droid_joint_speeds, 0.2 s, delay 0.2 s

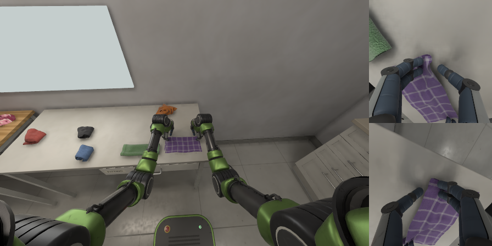R joints -8 25 78 13 -69 159, 659 -117 823, -7 -3 -100, -87 -48 7, 28, tips 0 -23 145, 12 22 147, -12 22 147. L joints -12 27 75 12 -68 159, 664 84 824, -6 4 -100, 86 -51 -7, 28, tips 0 23 145, 12 -22 147, -12 -22 146. Torso joints 597. Base. Head -3 49. Camera 113 -4 1600, 66 -3 -75, -5 -100 0

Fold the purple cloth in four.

[0.04, 0.02, 0.11, 0.08, -0.03, -0.03, 0.77, 0.000, 0.000, 0.000, 0.000, 0.000, 0.000, 0.000, 0.000, 0.000, 0.04, 0.01, 0.12, 0.05, -0.03, -0.02, 0.78, 0.000, 0.000, 0.000, 0.000, 0.000, 0.000, 0.000, 0.000, 0.000, 0.000, 0.000, 0.000, 0.00, 0.00, 0.00]
